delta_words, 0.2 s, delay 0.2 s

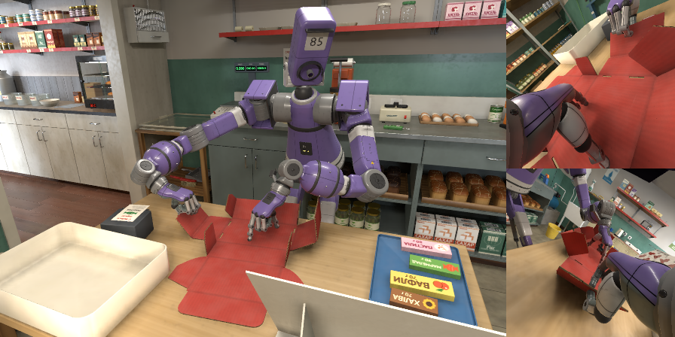R -232 542 1010, 25 96 -7, 93 -26 -26, 0, tips 18 36 106, 20 54 107, 6 43 71, -10 40 63. L 17 567 943, -1 100 0, 77 1 63, 72, tips 15 13 123, 15 -105 124, 6 -43 74, -10 -40 66. Base. Camera 580, -1 34 94, 100 3 0

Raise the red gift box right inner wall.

R right 9 up 4 near 4 tipaway 2 tipleft 5 open 1t501510494i501490494m500500495r500500496 L right 2 down 16 tipaway 0 close 15t503478504i501514503m500500500r500500500 B500500500
